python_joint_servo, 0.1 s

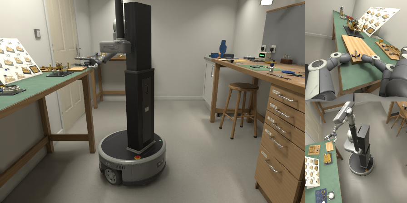R joints 68 95 55 92 -28 84 -75, 490 40 907, -17 97 -15, 94 21 28, 28, tips 0 -27 158, 30 125 157, 0 24 160, -30 125 157. Torso joints 843. Base. Camera -1026 1202 1130, 53 -79 -30, -83 -56 0
arm.servo_j([1.184, 1.652, 0.963, 1.602, -0.496, 1.466, -1.301])
arm.gripper.move(0.028)
arm.move_thumb(0.000, -0.027, 0.158)
arm.move_index(0.030, 0.125, 0.157)
arm.move_middle(0.000, 0.024, 0.160)
arm.move_ring(-0.030, 0.125, 0.157)
torso.move(0.843)
base.move(0.000, 0.000, 0.000)

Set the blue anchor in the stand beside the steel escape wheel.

arm.servo_j([1.182, 1.654, 0.962, 1.612, -0.491, 1.450, -1.295])
arm.gripper.move(0.029)
arm.move_thumb(0.000, -0.028, 0.158)
arm.move_index(0.030, 0.124, 0.157)
